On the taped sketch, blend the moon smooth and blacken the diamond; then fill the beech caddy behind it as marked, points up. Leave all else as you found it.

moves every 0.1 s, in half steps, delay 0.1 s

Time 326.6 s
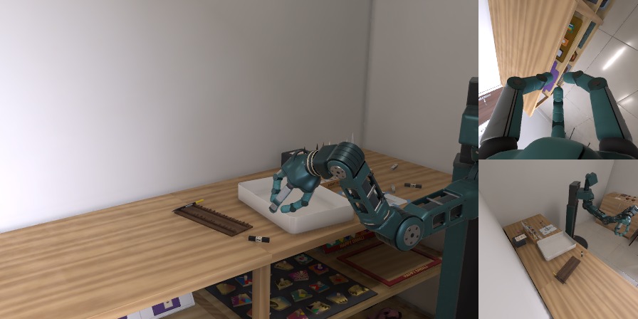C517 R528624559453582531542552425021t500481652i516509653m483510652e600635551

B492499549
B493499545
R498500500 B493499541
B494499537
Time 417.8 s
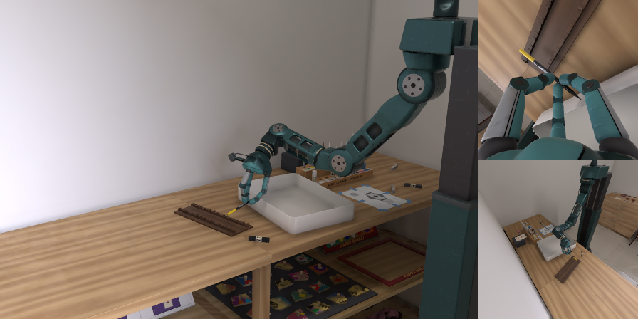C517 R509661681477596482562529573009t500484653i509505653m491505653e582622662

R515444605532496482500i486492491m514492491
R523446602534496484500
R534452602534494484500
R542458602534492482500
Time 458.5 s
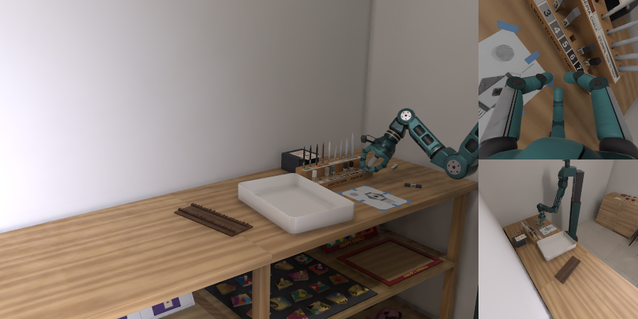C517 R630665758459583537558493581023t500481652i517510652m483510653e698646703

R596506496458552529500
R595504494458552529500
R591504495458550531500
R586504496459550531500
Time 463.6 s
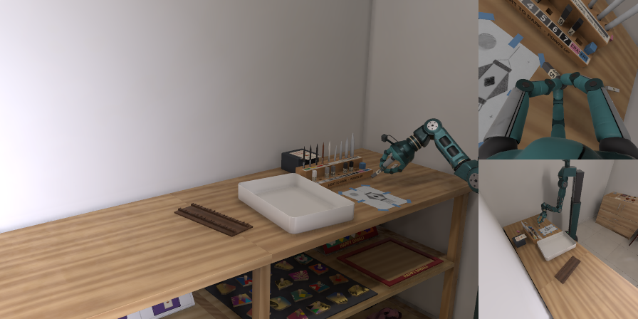C517 R638664759456570557565481574003t500498646i512507652m488507652e707651691

R423484496556460474500i480490487m520490487
R425484508553460469500i480490487m520490487
R425484522548458464500i480490487m520490487
R422484536541458457500i480490487m520490487
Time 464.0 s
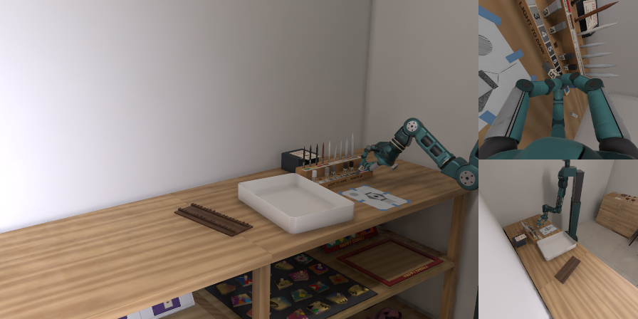C517 R620660761452556567531439573003t500498646i512507652m488507652e696648695

R422480544536456452500i480490487m520490487
R428474547527456446500i480490487m520490487
R441472544519458445500i480490487m520490487
R462486527509466451500i480490487m520490487
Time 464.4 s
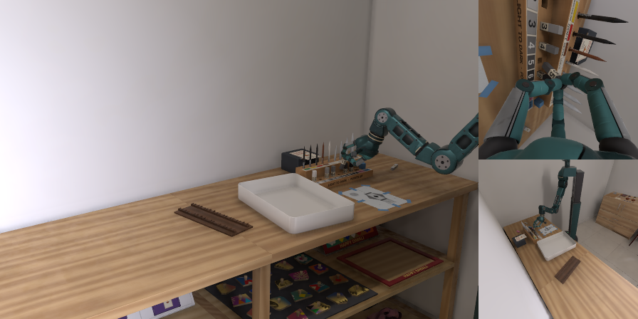C517 R605655771453561564481422560003t500498646i512507652m488507652e676634708

R484506511499476461500i480490487m520490487
R495522503498488477500i480490487m520490487
R500526500500496492500i480490487m520490487
R502520498i480490487m520490487
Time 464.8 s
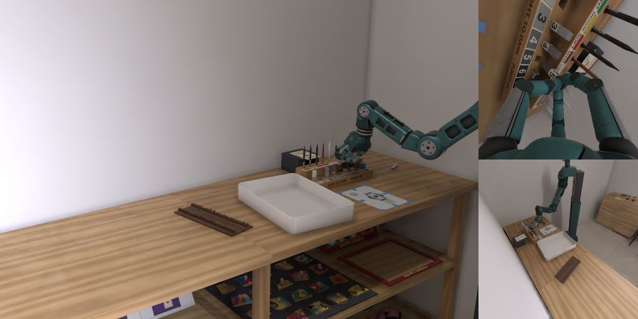C517 R603659772458569559459428556002t500498646i512507652m488507652e670628711

Ri480490487m520490487
Ri480490487m520490487
R500500500i480490487m520490487
Ri480490487m520490487
Ri480490487m520490487
Ri480490487m520491487
Ri480490487m520491487
Ri480490487m520491487
Rt500501500i479490487m520491488
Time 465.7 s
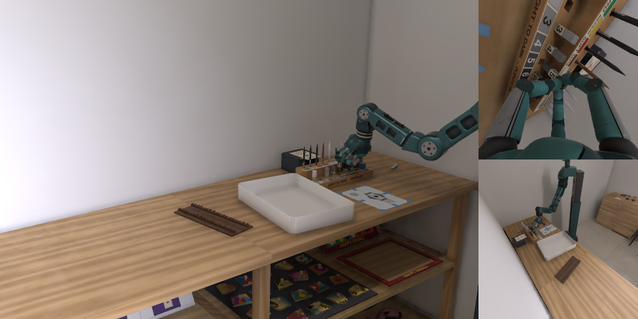C517 R603660772458569559459428556002t500498646i512507652m488507652e670628711

Ri479490487m520491488
R502502500496500499500i480491487m520491488
R502504500494498497500i480491487m520491487
R502506500i479491487m520491487
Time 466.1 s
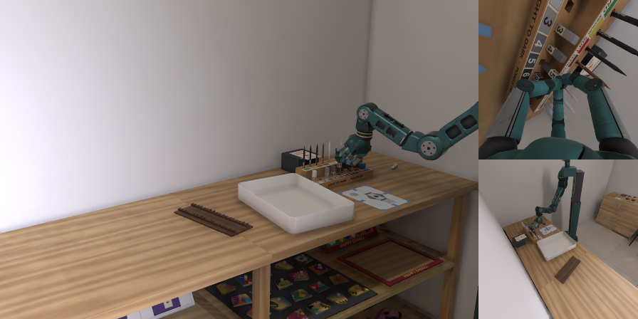C517 R603660772458571557458430558002t500498646i512507652m488507652e670628711

R502510500i479491487m520491487
R500510500i479491487m520491487
R500510500i479491487m520491487
R500510500i479491487m520491487
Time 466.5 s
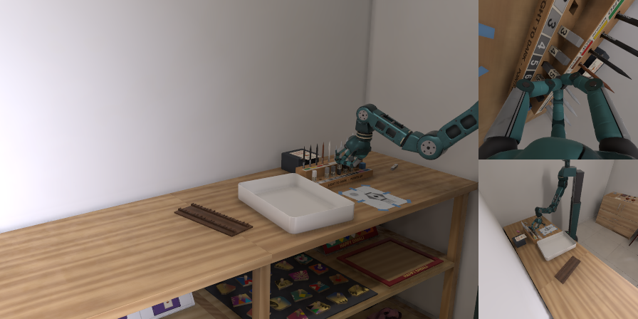C517 R603662772458571556458430558002t500498646i512507652m488507652e670628711

R500510500i479491487m520491487
R500508500i479491487m520491487
R502508500i479491487m520491487
R502508500i479491487m520491487
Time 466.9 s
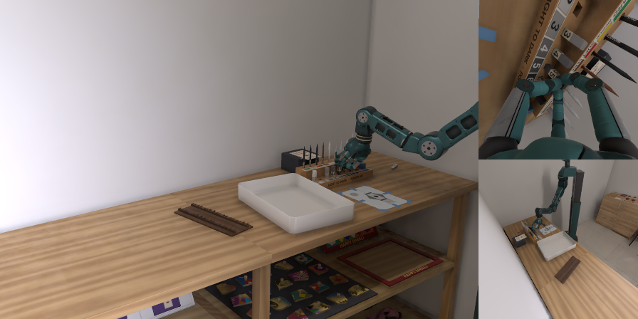C517 R603664772459571556458430558002t500498646i512507652m488507652e670629711

R500508500i479491487m520491487
Ri479491487m520491487
R500502500i479491487m520491487
Ri479491487m520492488
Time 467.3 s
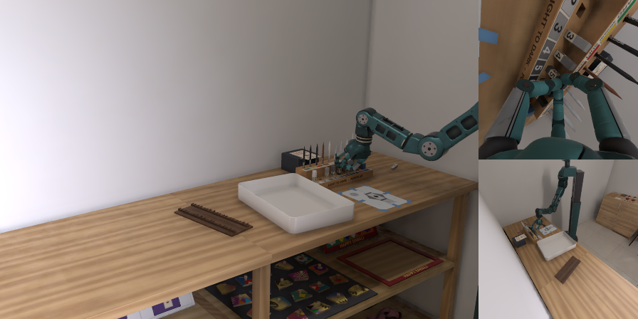C517 R603666772458571556458430558002t500498646i512507652m488507652e671629711

Ri479491487m520492488
Ri479491487m521492487
Ri479491487m521492487
R500500500i489495494m511496494
R500502500t500500501i499500500m501500500
Rt500499500i501500500m499500500
R500502500t500498500i501501500m499501500
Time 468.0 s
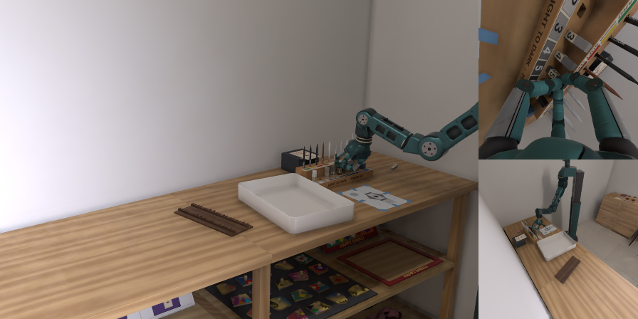C517 R603666772458571556458430558004t500498647i513507652m487507652e671629711

Rt500497500i501501499m499501499
Rt500496500i502501499m498501499
Ri502501499m498501499
Ri502501500m498501500
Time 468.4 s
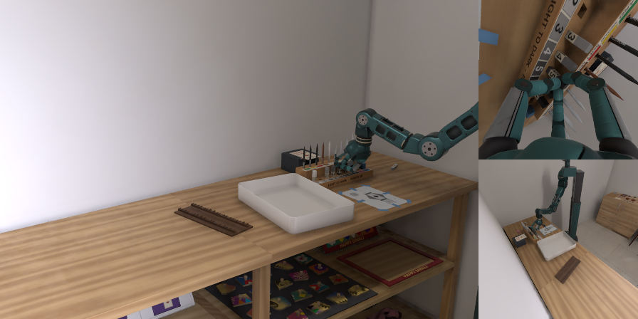C517 R603666772458571556458430558010t500495646i515508652m485508651e671629711

Rt500494503
Rt500491505m499500501
Rt500490505
R505488493502500502500t500492503i501501501m499501501
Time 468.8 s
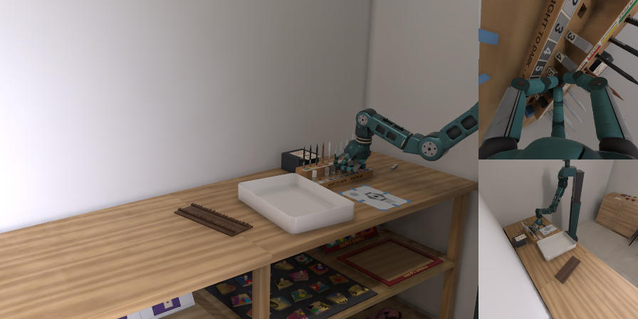C517 R603666772458571556458430558017t500487650i516509652m484509652e671629711

R514468482505500505500
R522472482519496510500t500497501
R530500491539488518500
R546514494554482518500
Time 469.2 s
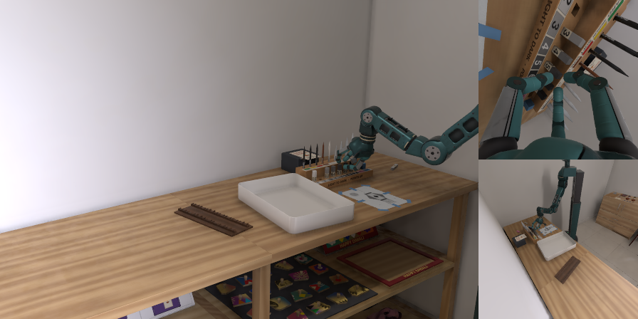C517 R606661770453563562461422549022t500481652i517510653m483510653e679638704

R563508488557476509500
R580496489545476488500
R589488501524482462500
R593486512510488445500
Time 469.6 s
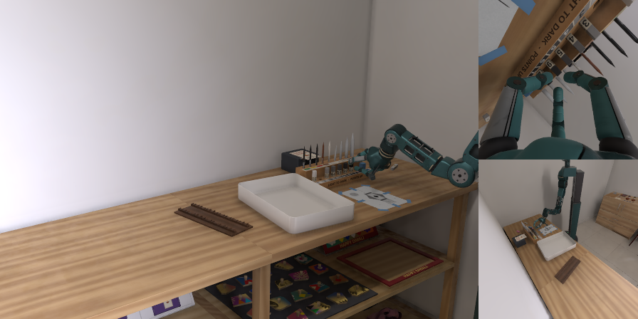C517 R621662768442540571454412512022t500480652i517510653m483510653e695648692

R595486514509490443500
R586488510509488451500
R572490508508490459500
R548492505505494472500
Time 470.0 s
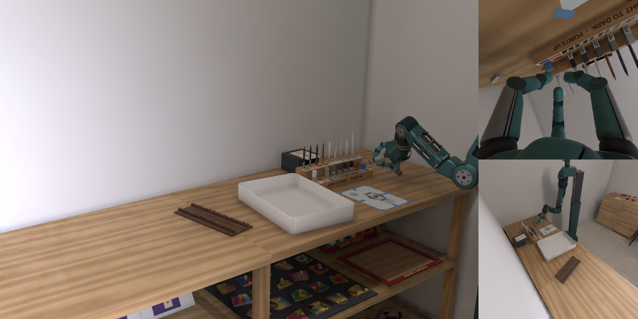C517 R641659770454556569423436501022t500480652i517510653m483510653e697649693

R522498502
hold
hold
hold
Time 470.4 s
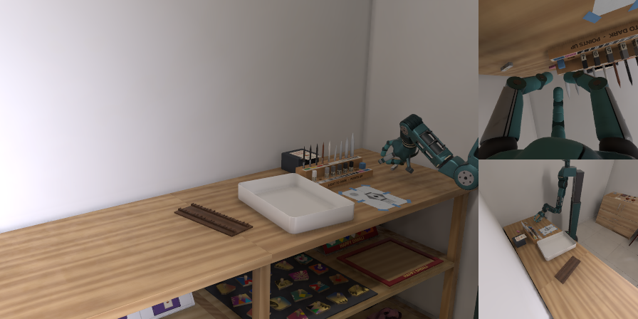C517 R645659771457558569418442498022t500480652i517510653m483510653e698649693

B501500504
B507500518
B513500537
R495502503 B518501547
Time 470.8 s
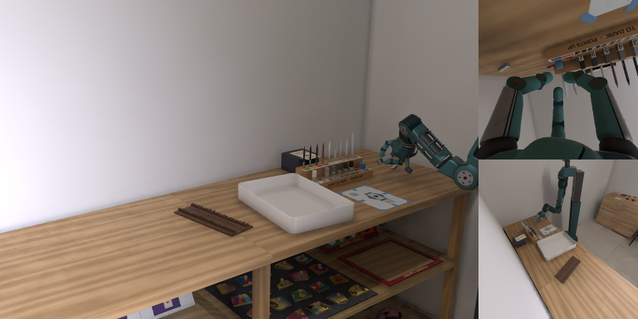C517 R640658768454558567419442494022t500480652i517510653m483510653e695649694

B519501547
B518500540
B512500528
B505500512
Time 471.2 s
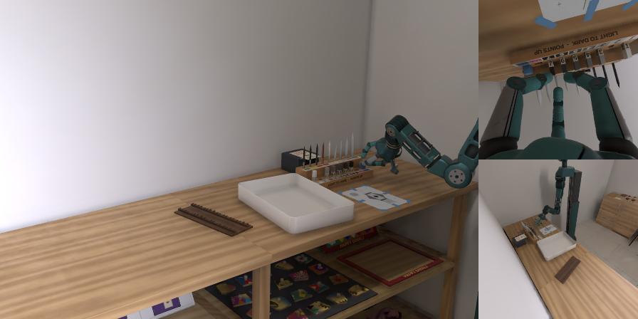C517 R622659764445558560420442483022t500480652i517510653m483510653e689649698

R504496499
hold
hold
hold
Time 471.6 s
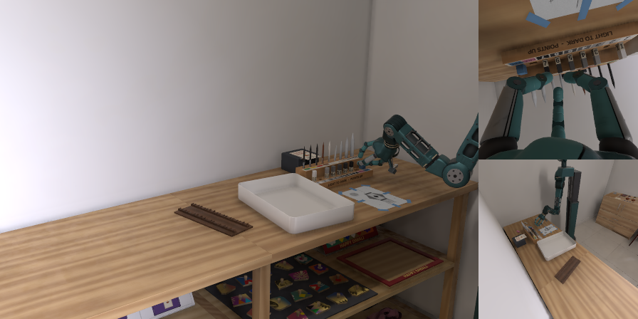C517 R622658764445558560420442482022t500480652i517510653m483510653e689649698

hold
hold
hold
hold
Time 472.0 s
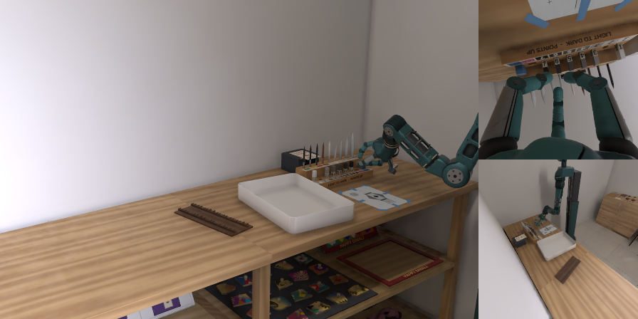C517 R622658764444558559420442482022t500480652i517510653m483510653e689649698

hold
R518506524502494480500
R538510548504488458500
R551512565507482444500
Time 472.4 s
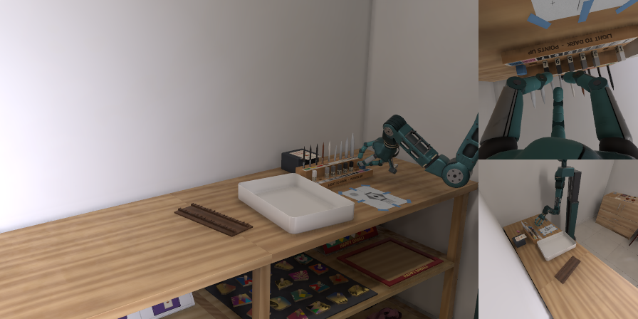C517 R625659767449563558415451479022t500480652i517510653m483510653e687648701

R558516572508480436500
R563516575507480432500
R563516573505480432500
R563516575505480432500
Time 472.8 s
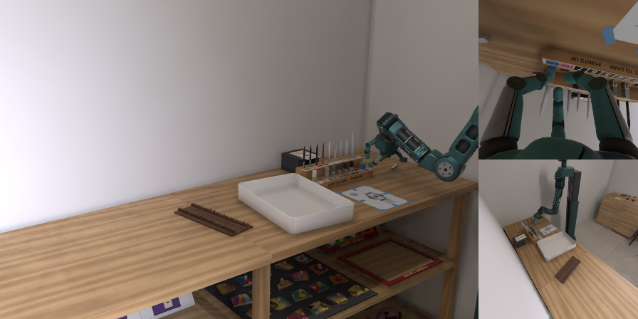C517 R638663783475579555407496464022t500480652i517510653m483510653e683644708

R563514575507480430500
R561512573505478432500
R560508570503478431500
R559508566501478433500
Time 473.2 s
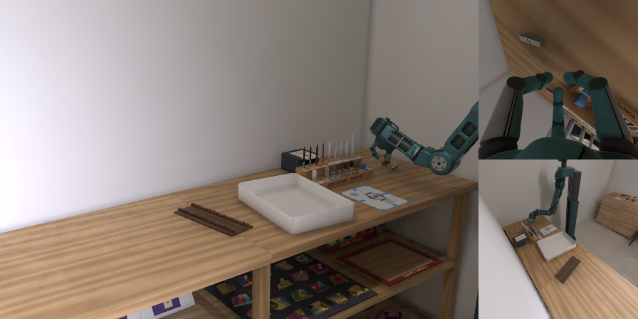C517 R653666799509583556424542450022t500480652i517510653m483510653e681641715

R554510561500478435500
R542522547498480447500
R527532530499486463500
R513536515499492482500
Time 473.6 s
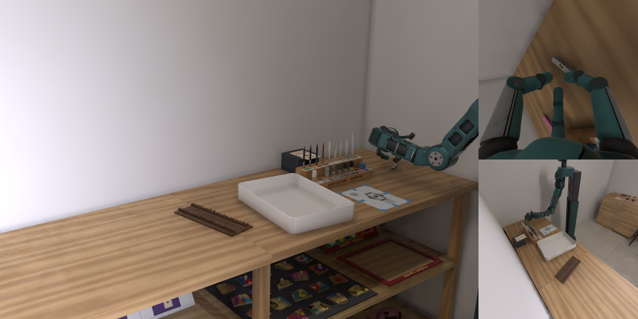C517 R665669811535574558457567440022t500480652i517510653m483510653e682640718

R503532505
R500518500
hold
R500502498
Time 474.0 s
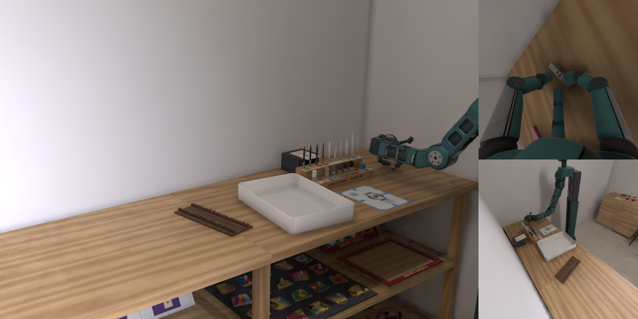C517 R666675812537572558461569439022t500480652i517510653m483510653e682640719

hold
R500502500
hold
hold
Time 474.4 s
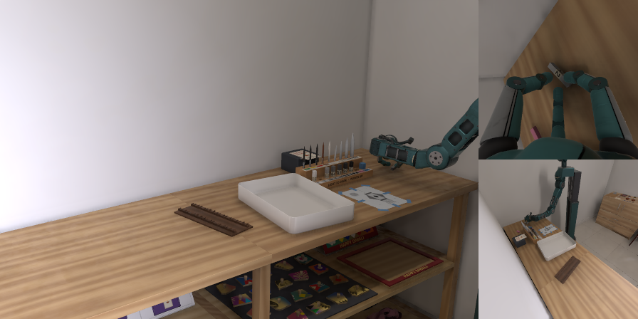C517 R666675812537572558461569439022t500480652i517510653m483510653e682640719

hold
R500508498
R500516498
R500518498
R500514500
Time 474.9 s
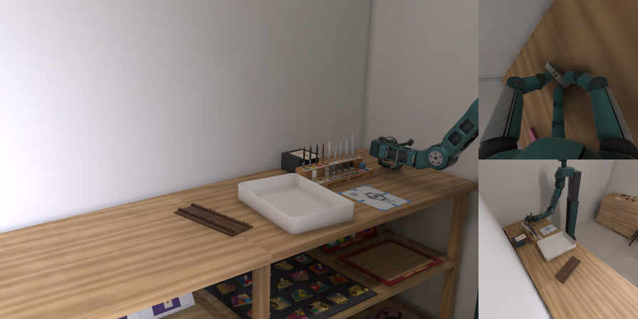C517 R666678811537572558461569439022t500480652i517510653m483510653e682640719

R500508500
hold
R500500500
hold
Rt500503500i497498500m503499500
R500502500t500505500i495497500m504497500
R500504500t500505500
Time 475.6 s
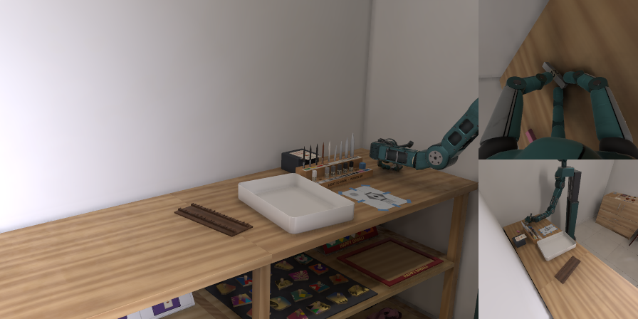C517 R666679811537572558461569439020t500482653i516509653m484509653e682640719

Rt500505500i495497500m505497500
R500502500t500501499i498499499m501499499
Rt500504498i494496496m506496496
Rt500508495i487492492m513493492
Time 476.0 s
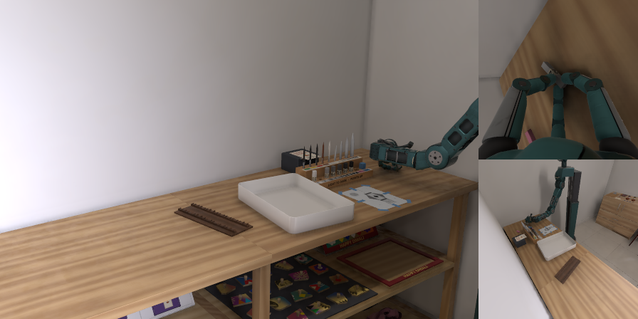C517 R666679811537572558461569439012t500487652i512507653m487508652e681640719

Rt500513493i481489487m519489488
Rt500511494i480489487m520489488
Rt500506497m519489488
Rt500502499
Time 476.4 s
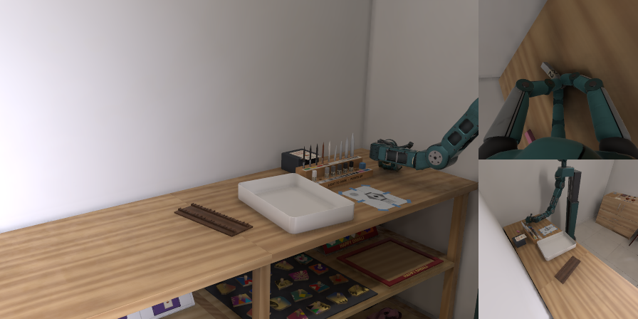C517 R666680811537572558461569439003t500498646i511506652m488507652e681640719

hold
hold
R491472492504502509500
R477446479506506523500
R459446458508512544500
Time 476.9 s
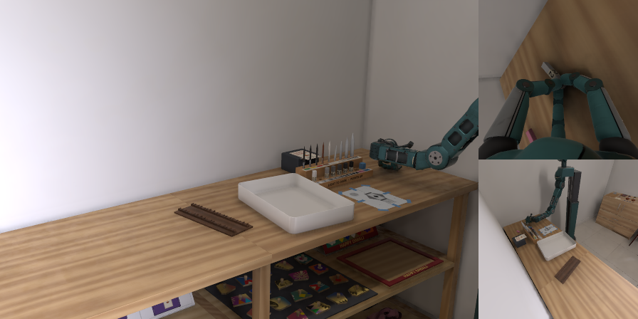C517 R664675810534573559457568441003t500498646i511506652m488507652e682641717

R443456438508518563500
R435466426507520571500
R431470424503518572500
R427472421498518573500m520489487
